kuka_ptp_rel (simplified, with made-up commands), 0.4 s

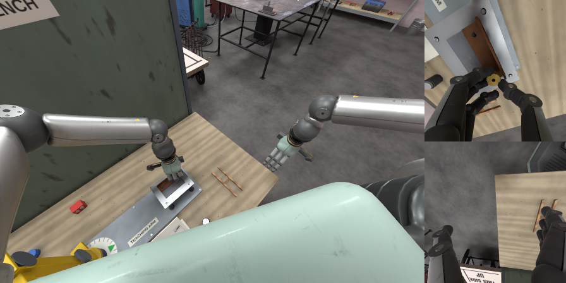R joints 100 84 -125 126 -64 -22 8, 376 -421 215, 15 -8 -99, -48 87 -14, 126, tips 0 -86 138, 23 85 140, 0 85 140, -23 84 140. L joints 86 16 -120 98 -59 -8 -11, 451 62 139, 0 0 -100, 100 -3 0, 14, tips 0 13 144, 23 -11 146, 0 -19 147, -23 2 142. Torso joints 933. Base. Camera 124 -22 835, 54 -16 -83, -28 -96 0

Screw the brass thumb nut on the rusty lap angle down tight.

R: PTP_REL {A1 -0.04, A2 -0.13, A3 -0.01, A4 -0.06, A5 0.04, A6 0.00, A7 0.07}
L: PTP_REL {A1 1.00, A2 -0.56, A3 -1.57, A4 0.37, A5 1.38, A6 0.59, A7 -9.92}
L: GRIP(0.0)
L: SET_thumb({thumb_x 0.0, thumb_y -5.5, thumb_z -4.4})
L: SET_index({index_x 0.0, index_y 4.6, index_z -2.9})
L: SET_middle({middle_x 0.0, middle_y 4.0, middle_z -2.2})
L: SET_ring({ring_x 0.0, ring_y 2.8, ring_z -1.7})
